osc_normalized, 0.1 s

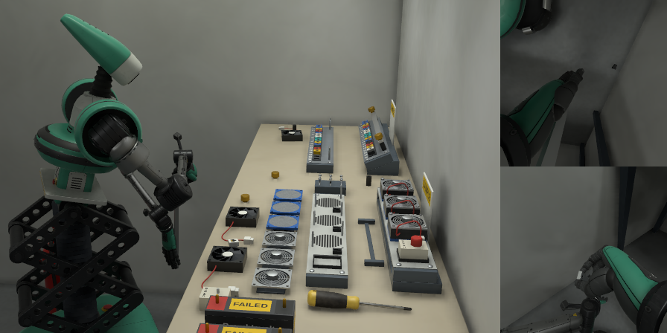R 414 293 703, -40 67 -62, 92 31 -26, 5, tips 17 33 124, 16 60 125, 7 45 63, -10 43 56, -22 42 51. L 433 338 385, 81 37 -45, 41 20 89, 29, tips 55 -104 74, 27 -143 97, 5 -152 104, -17 -144 97, -40 -123 85. Base. Camera -162 -2006 1509, 34 89 -31, 93 -36 -1

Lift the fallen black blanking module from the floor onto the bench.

[0.001, 0.001, 0.010, 0.000, 0.000, 0.000, 1.00, 0.000, 0.000, 0.000, 0.000, 0.000, 0.000, 0.000, 0.000, 0.000, 0.000, 0.000, 0.000, 0.000, 0.000, 0.000, 0.000, 0.000, 0.009, 0.000, 0.000, 0.000, 0.40, 0.000, 0.000, 0.000, 0.000, 0.000, 0.000, 0.000, 0.000, 0.000, 0.000, 0.000, 0.000, 0.000, 0.000, 0.000, 0.000, 0.000, 0.000]
